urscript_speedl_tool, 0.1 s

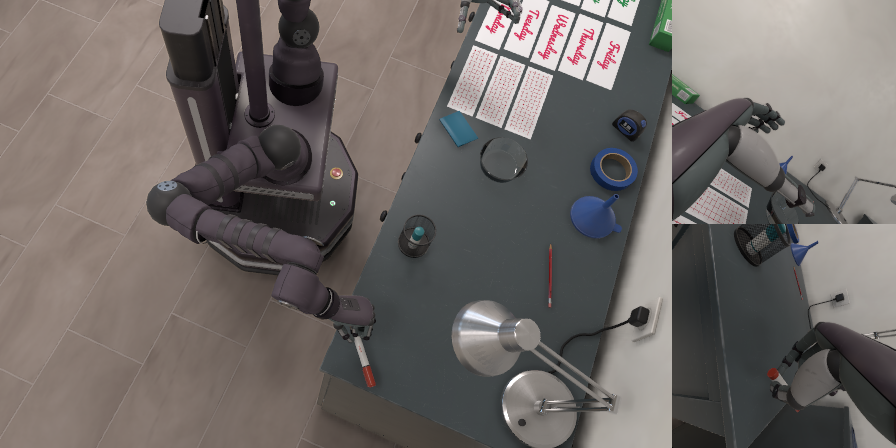R 124 1365 290, 18 89 -43, 95 -4 30, 1, tips 15 29 139, 15 54 140, 7 36 66, -9 37 57, -23 35 52. L 432 1171 1014, 15 1 -99, -95 30 -14, 114, tips 15 24 137, 21 -109 141, 4 -109 141, -13 -110 136, -28 -111 118. Camera 2271, 5 92 38, 100 -6 0

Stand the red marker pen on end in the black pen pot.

speedl(in_tool([-0.010, 0.045, -0.120, -0.15, 0.48, 0.54]), a=5) # right
rq_move(255) # right
set_thumb([0.000, 0.000, 0.000]) # right
set_index([0.000, 0.000, 0.000]) # right
set_middle([0.000, 0.000, 0.000]) # right
set_ring([0.000, 0.000, 0.000]) # right
set_little([0.000, 0.000, 0.000]) # right
speedl(in_tool([0.000, 0.000, 0.000, 0.00, 0.00, 0.00]), a=5) # left
rq_move(0) # left
set_thumb([0.000, 0.000, 0.000]) # left
set_index([0.000, 0.000, 0.000]) # left
set_middle([0.000, 0.000, 0.000]) # left
set_ring([0.000, 0.000, 0.000]) # left
set_little([0.000, 0.000, 0.000]) # left
